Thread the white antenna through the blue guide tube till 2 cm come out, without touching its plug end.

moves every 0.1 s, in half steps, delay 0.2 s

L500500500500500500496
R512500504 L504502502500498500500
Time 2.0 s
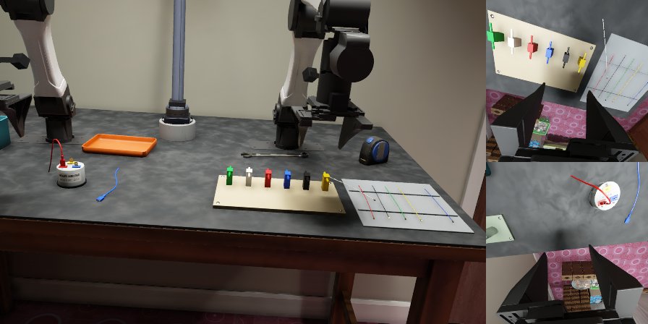C521 R393568440501600499600499507075 L541570452499600499600501509075

R533502507502502499500 L508504505500494500492
R562504515502506499500 L515508509497490499500
R592506521503510498500 L522512512494484499491
R613508527503516498500 L529514515494480499500
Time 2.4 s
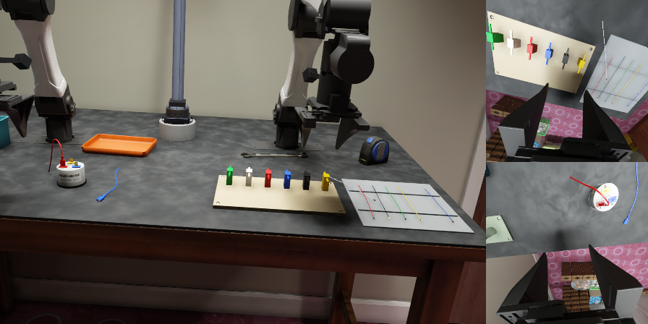C521 R396569440501600500600499509075 L542571452499600500599501510063

R625508531502518496500 L535518513492474498491
R629508531504522495500 L539522513492472498500
R634508530503522493500 L542524513491470497490
R633510526503524493500 L544524512489470498500
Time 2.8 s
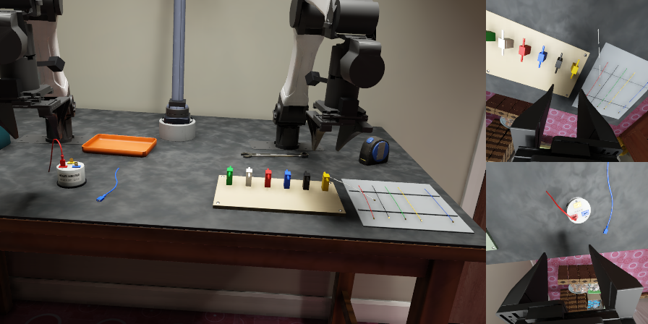C521 R413570445501600502600499506075 L546573456499600500598501520045

R632516524504524495500 L545524511488470496491
R634520523504524495500 L548524512488470496500
R635522525506524494500 L548526512488470496491
R636524527506524494500 L548530512490470495500
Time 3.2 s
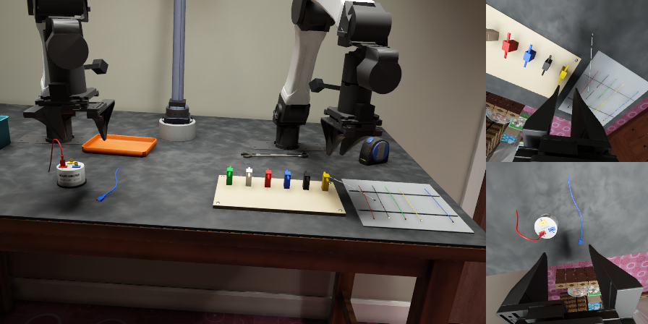C521 R432572450503600504600497500075 L552577460500600497594501534026

R637526528505522492500 L548536512491470497495
R637530528506522494500 L547540510491472497500
R636534527506522494500 L543544508491476497500
R629536527506522494500 L537544505491482497500
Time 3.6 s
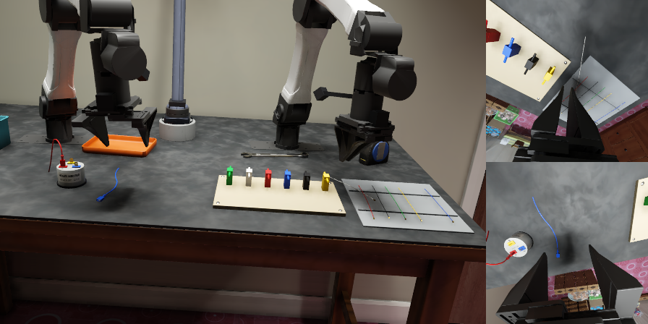C521 R451576455505600506600495494075 L559582464501600495588501547012

R619538526506522494500 L529544500
R599532524 L523538495
R580526517504516495500 L516532492492496495500
R555518512 L512524490
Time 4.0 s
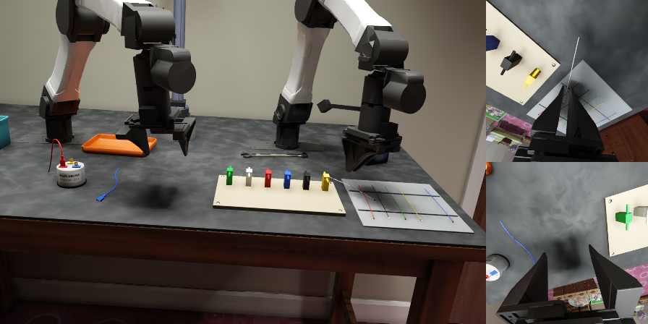C521 R470582460507599508599494487075 L564589467503600494585501553012

R535510506 L509516492
hold
hold
L505506497
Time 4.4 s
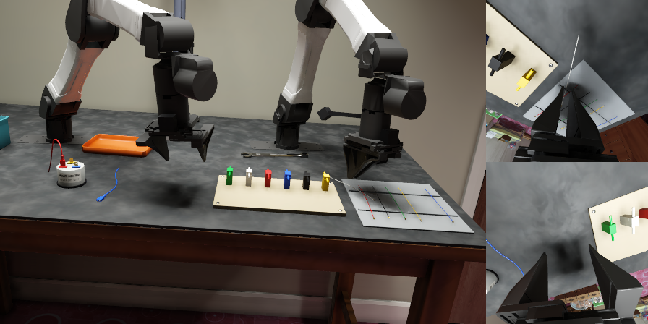C521 R475583461509599508598493484075 L564591466504600492584501554012

L504514500
L503526501
L503534501502498499500
L503536501
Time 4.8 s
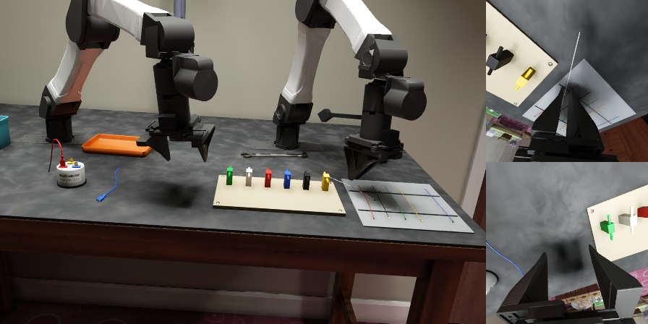C521 R475583461509599508598493484075 L564592466504600492584501554012

L505528497
hold
hold
hold
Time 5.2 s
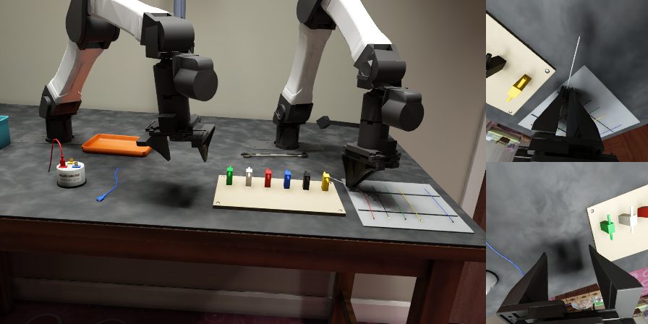C521 R475583461509599508598493484075 L564596467503600493584501554012

hold
hold
L506504494
hold
L506504494498498497497
hold
L503502493496498498497
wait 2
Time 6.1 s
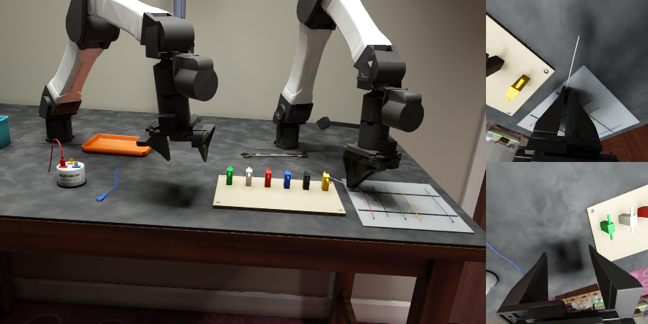C521 R475583461509599508598493484075 L565596467504600494584500554002

hold
L502504492497498499500
hold
hold
L502502492497498499497
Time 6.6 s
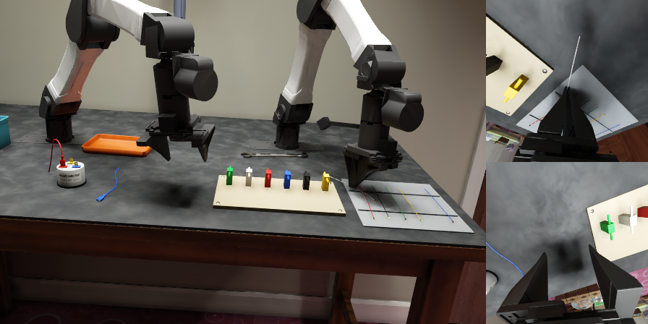C521 R475583461509599508598493484075 L565596467504600493584500554002

hold
hold
hold
hold
hold
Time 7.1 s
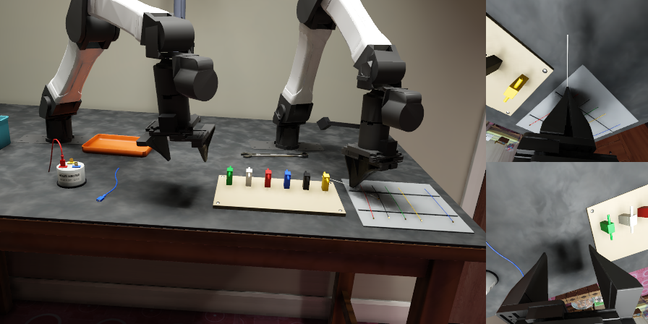C521 R475583461509599508598493484075 L565596467504600493584500554000

hold
hold
hold
hold
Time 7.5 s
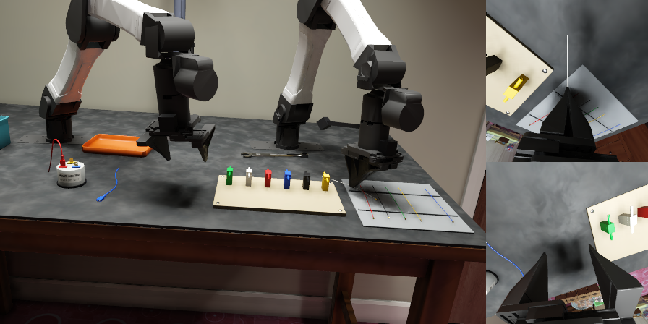C521 R475583461509599508598493484075 L565596467504600493584500554000

hold
hold
hold
hold
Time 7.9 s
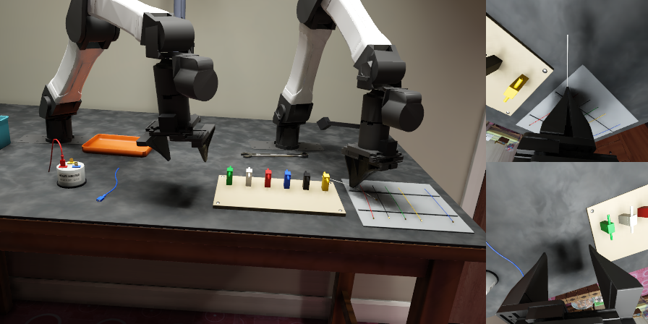C521 R475583461509599508598493484075 L565596467504600493584500554000

hold
hold
hold
hold
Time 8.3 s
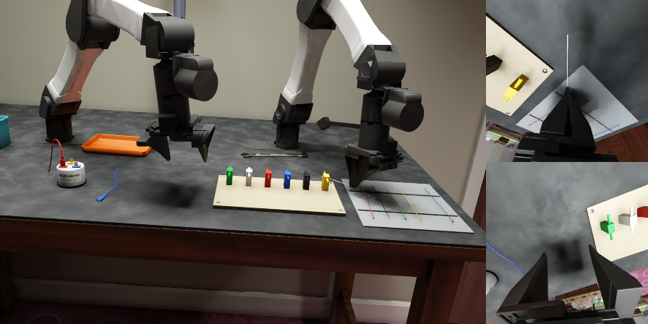C521 R475583461509599508598493484075 L565596467504600493584500554000

hold
hold
hold
hold
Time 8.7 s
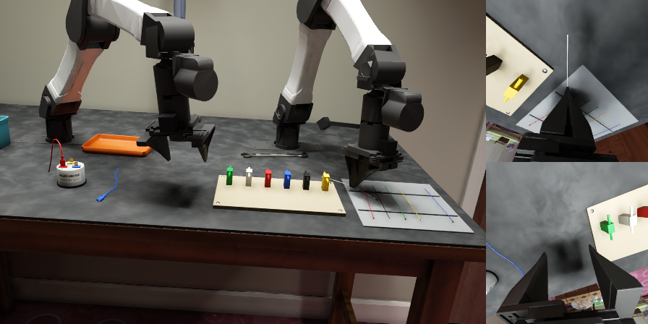C521 R475583461509599508598493484075 L565596467504600493584500554000

hold
hold
hold
hold
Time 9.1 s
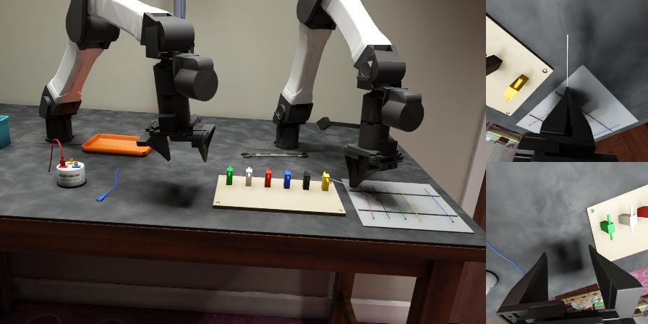C521 R475583461509599508598493484075 L565596467504600493584500554000

hold
hold
hold
hold
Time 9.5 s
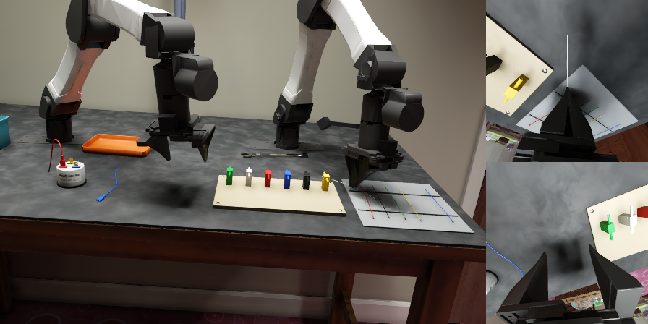C521 R475583461509599508598493484075 L565596467504600493584500554000

hold
hold
hold
hold
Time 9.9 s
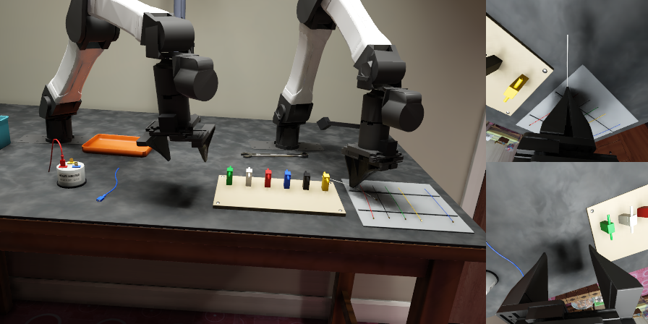C521 R475583461509599508598493484075 L565596467504600493584500554000

hold
hold
hold
hold
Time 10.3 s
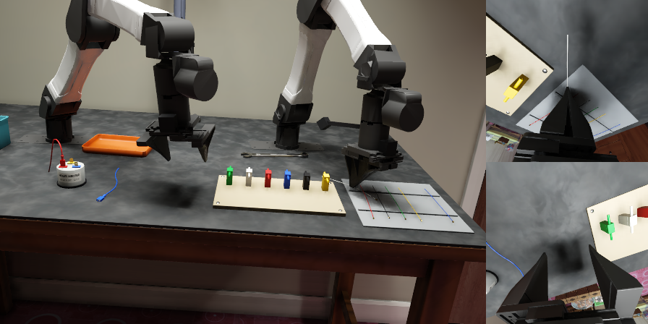C521 R475583461509599508598493484075 L565596467504600493584500554000

hold
hold
L496494505
L489486516
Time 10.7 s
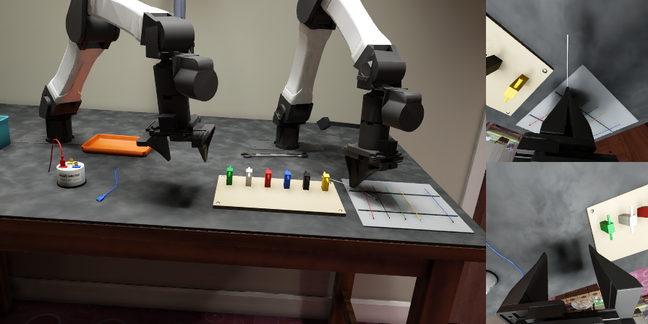C521 R475583461509599508598493484075 L565596467504600493584500554000

L480478532
L473468539
L475456531
L478442517
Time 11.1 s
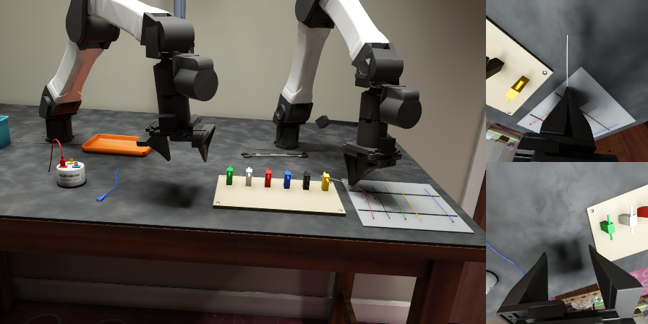C521 R475583461509599508598493484075 L563594470505600491584500554000

L486438504
L490438499
L492456503
hold
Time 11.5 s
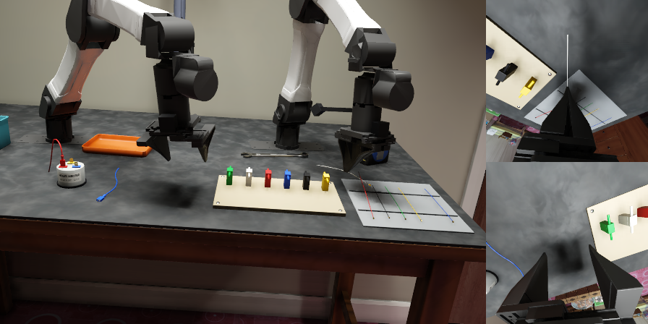C521 R475583461509599508598493484075 L561587470506599490584501554000

hold
L495494510
hold
hold
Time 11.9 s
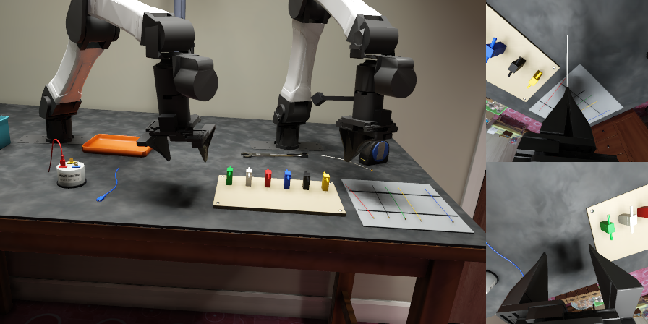C521 R475583461509599508598493484075 L560583471505600492584500554000

hold
hold
hold
hold
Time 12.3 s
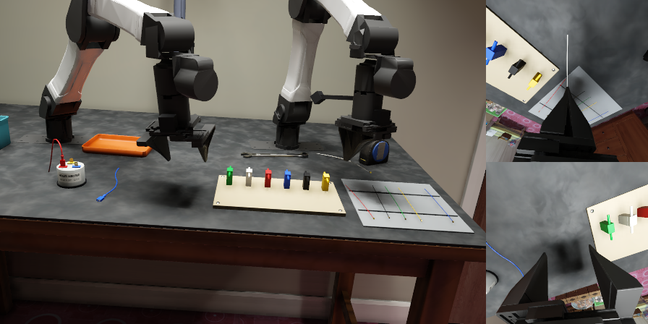C521 R475583461509599508598493484075 L560583471505600492584500554000

hold
hold
hold
hold
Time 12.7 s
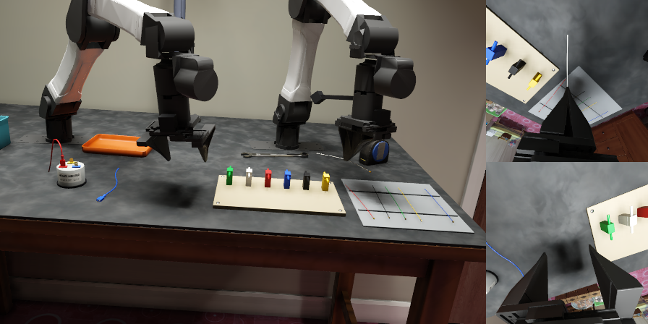C521 R475583461509599508598493484075 L560583471505600492584500554000

L491496487500504500500
L484496472500512500500
L476498449501522502500
L470500431503530501500
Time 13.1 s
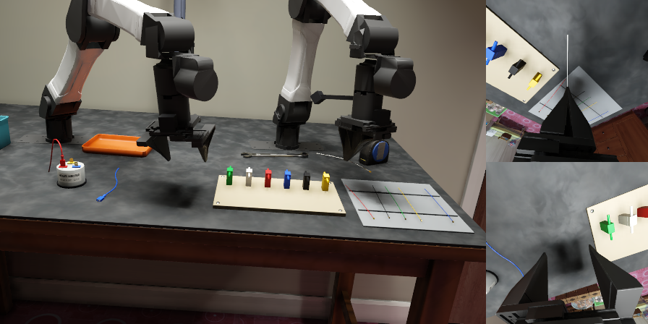C521 R475583461509599508598493484075 L560582470504600492585500553000

L463498417504538500500
L459498410504544500500
L456498409507548500500
L455498412507550500500
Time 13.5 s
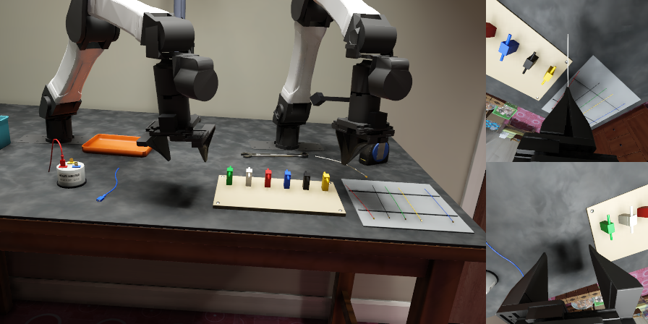C521 R475583461509599508598493484075 L555582459503600491591501541000

L455498415510552501500
L455498419510552501500
L456500421512552500500
L454502425512552500500
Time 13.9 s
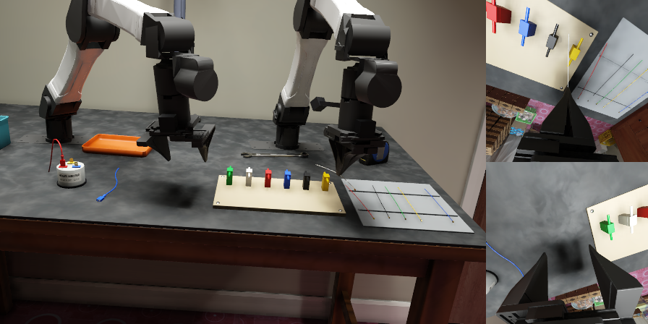C521 R475583461509599508598493484075 L549582442502600491598500519000

L446508435513548501500
L438518452513542501500
L433526484514530500500
L434530512
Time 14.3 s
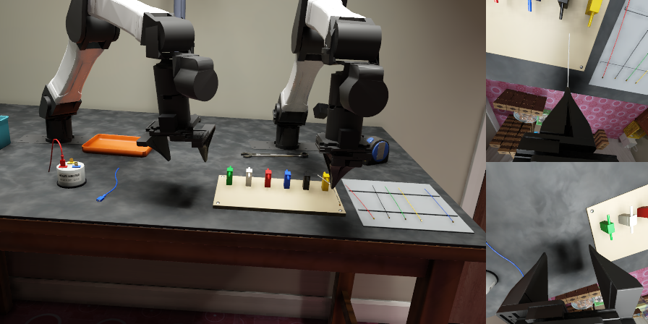C521 R475583461509599508598493484075 L542582427501600490600499496000

L445524529
L459518529506504501500
L475506516
hold
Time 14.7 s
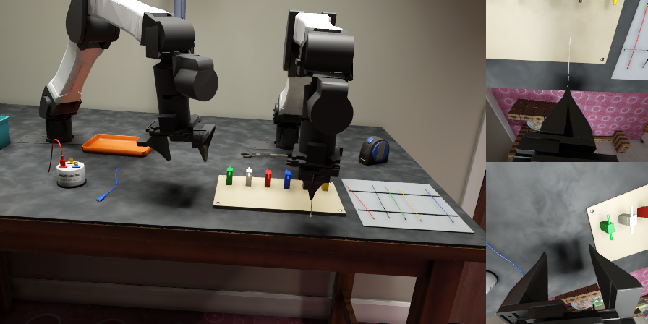C521 R475583461509599508598493484075 L532587428500600498599500484000

hold
hold
hold
hold
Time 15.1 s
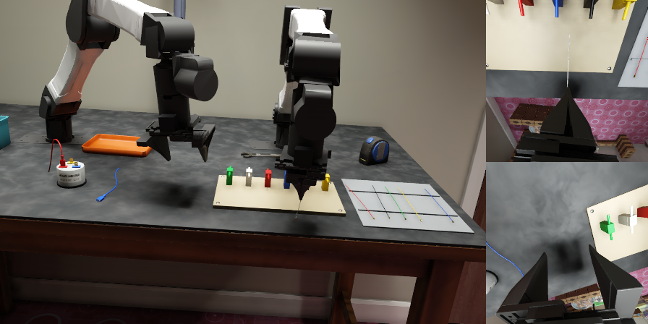C521 R475583461509599508598493484075 L530587429500600497599500484000

hold
hold
hold
hold
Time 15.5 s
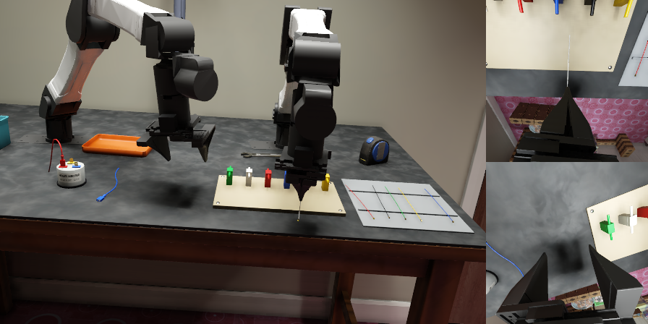C521 R475583461509599508598493484075 L530587429500600497599500484000

hold
hold
hold
hold
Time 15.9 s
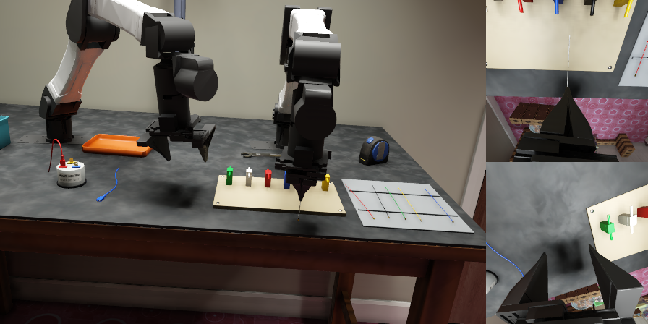C521 R475583461509599508598493484075 L530587429500600497599500484000

hold
hold
hold
hold
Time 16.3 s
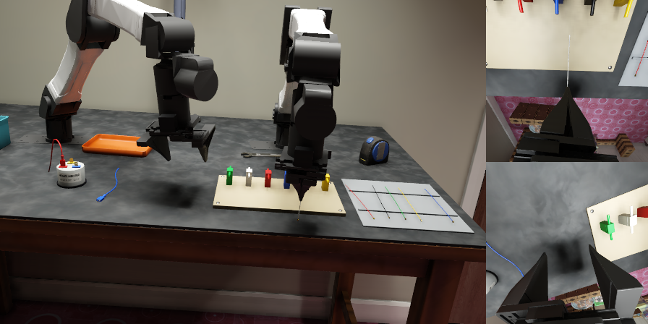C521 R475583461509599508598493484075 L530587429500600497599500484000

L491498504
L485498510
L481498515
L480498513
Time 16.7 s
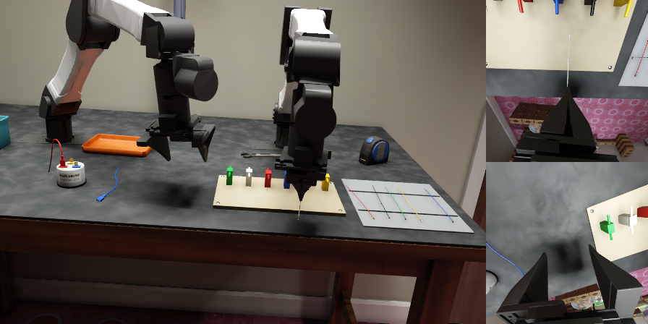C521 R475583461509599508598493484075 L530588429500600497599500484000

L483498506
hold
hold
hold
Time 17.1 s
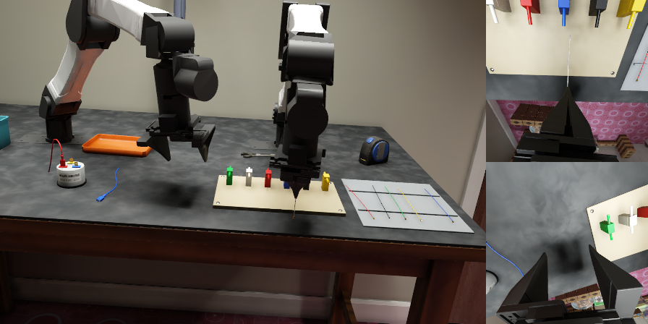C521 R475583461509599508598493484075 L527588432500600498599500484000

L498496497
hold
hold
hold
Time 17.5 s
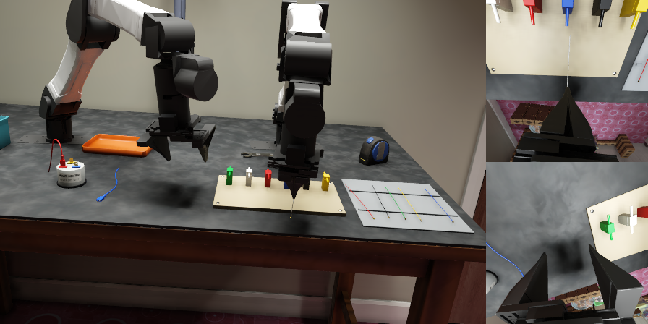C521 R475583461509599508598493484075 L527588432500600497599500484000

hold
hold
hold
hold
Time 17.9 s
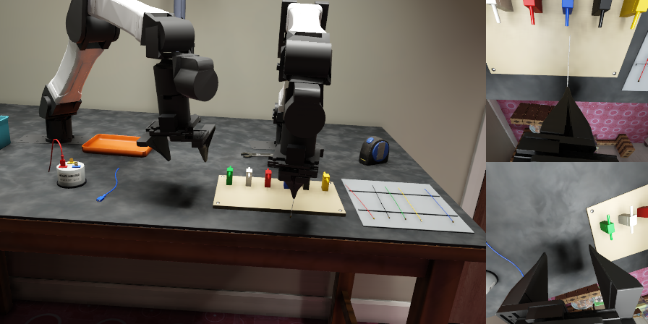C521 R475583461509599508598493484075 L527588432500600497599500484000

L496496500
L493496504
L493496507
L492494505
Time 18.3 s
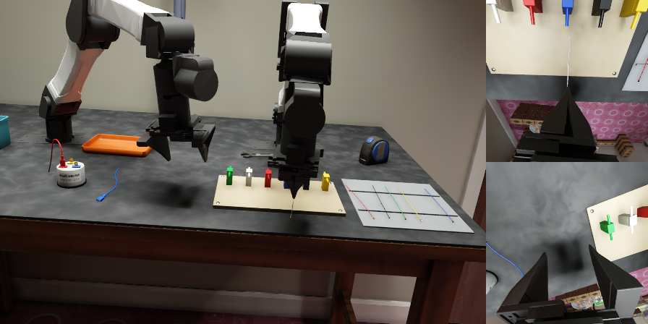C521 R475583461509599508598493484075 L527588432500600497599500484000

hold
L494496499
hold
hold
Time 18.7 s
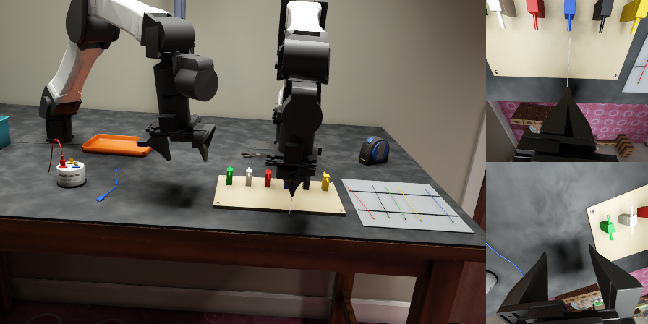C521 R475583461509599508598493484075 L526587433500600497599500484000

hold
hold
hold
hold
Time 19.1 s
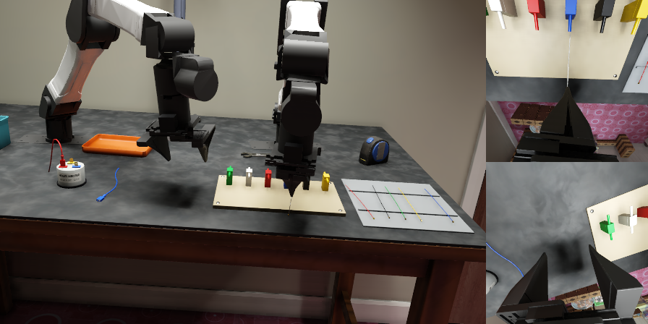C521 R475583461509599508598493484075 L526588433500600497599500484000

hold
hold
L497496502
L496496505
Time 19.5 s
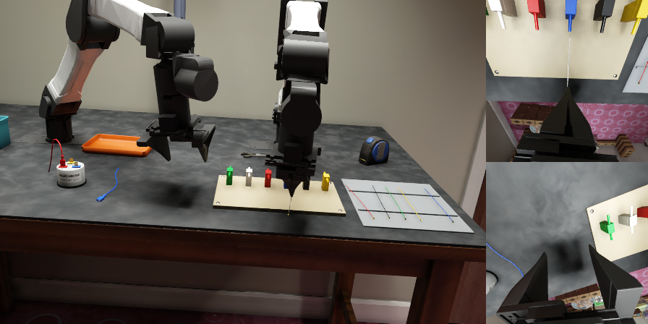C521 R475583461509599508598493484075 L526588433500600497599500484000

L496496505
L496496505
L498498504
L498498504
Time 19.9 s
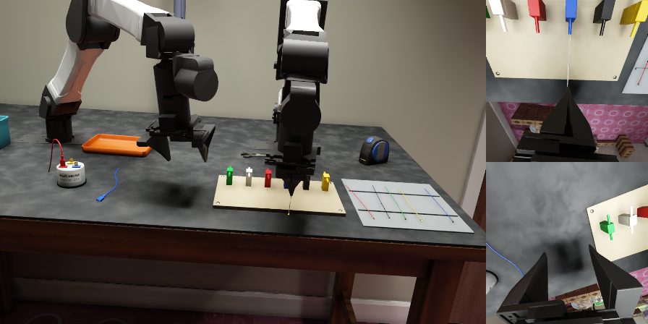C521 R475583461509599508598493484075 L526587434500600497599500484000

L497498502
hold
hold
hold
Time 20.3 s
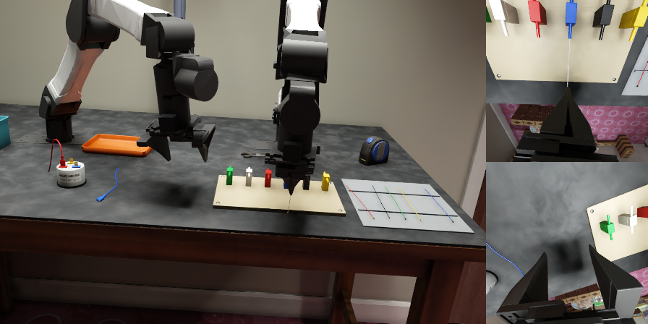C521 R475583461509599508598493484075 L526588435500600497599500484000

L498498508
L500498522
L499498532
L498498534
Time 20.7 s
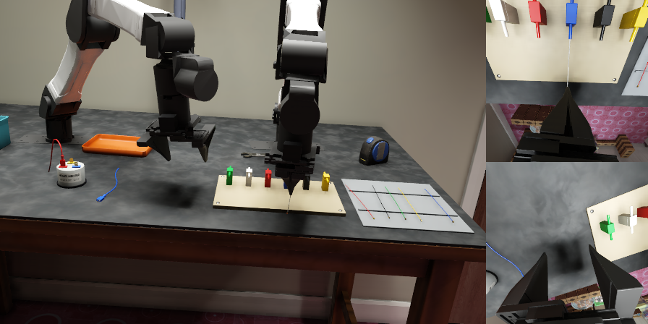C521 R475583461509599508598493484075 L526588436500600497599500484000

L497498535
L497500535
L498502534
L499502532
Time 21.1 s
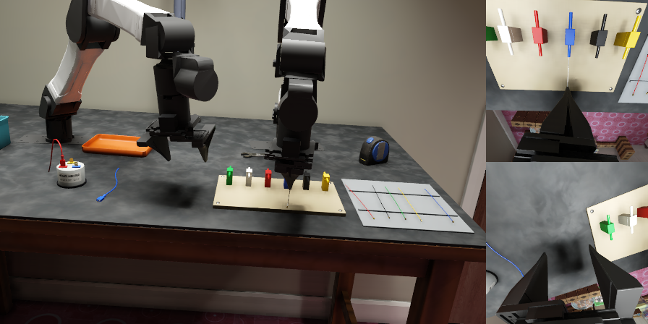C521 R475583461509599508598493484075 L526588443500600498599500484000

L501502531
L500502529
L499502524
L497502518
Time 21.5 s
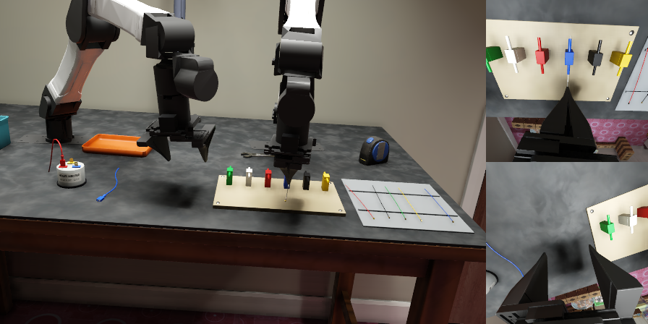C521 R475583461509599508598493484075 L526588449500600498599500484000

hold
hold
hold
hold
